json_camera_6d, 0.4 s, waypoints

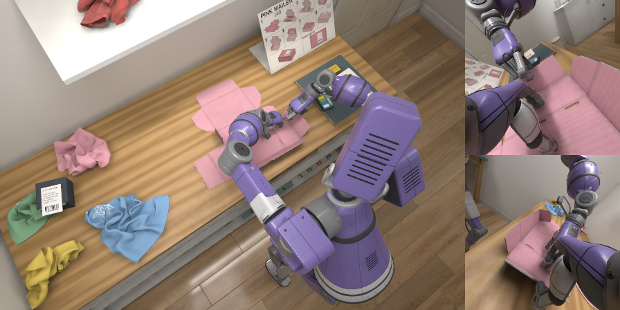R 282 -168 1532, -9 44 90, -85 44 -30, 27, tips 16 18 106, 16 78 108, 6 44 74, -10 41 66. L 181 -115 1553, -1 39 92, -80 55 -24, 71, tips 16 -2 124, 22 -88 125, 4 -88 125, -12 -90 122. Base. Camera 2212, 2 -40 -92
{"right": {"position": [0.282, -0.168, 1.532], "rotation": [0.524, 0.785, -0.329, -0.847, 0.440, -0.298], "gripper": 0.027, "thumb": [0.016, 0.018, 0.106], "index": [0.016, 0.078, 0.108], "middle": [0.006, 0.044, 0.074], "ring": [-0.010, 0.041, 0.066]}, "left": {"position": [0.181, -0.115, 1.553], "rotation": [0.599, 0.739, -0.308, -0.801, 0.547, -0.244], "gripper": 0.071, "thumb": [0.016, -0.002, 0.124], "index": [0.022, -0.088, 0.125], "middle": [0.004, -0.088, 0.125], "ring": [-0.012, -0.090, 0.122]}, "base": [0.000, 0.000, 0.000]}

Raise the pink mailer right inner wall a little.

{"right": {"position": [0.276, -0.167, 1.531], "rotation": [0.519, 0.789, -0.328, -0.849, 0.434, -0.300], "gripper": 0.029, "thumb": [0.016, 0.017, 0.106], "index": [0.016, 0.078, 0.108], "middle": [0.006, 0.044, 0.075], "ring": [-0.010, 0.041, 0.066]}, "left": {"position": [0.179, -0.108, 1.563], "rotation": [0.591, 0.743, -0.312, -0.806, 0.538, -0.247], "gripper": 0.068, "thumb": [0.015, -0.005, 0.124], "index": [0.021, -0.089, 0.125], "middle": [0.004, -0.087, 0.125], "ring": [-0.012, -0.090, 0.122]}, "base": [-0.001, 0.001, 0.000]}
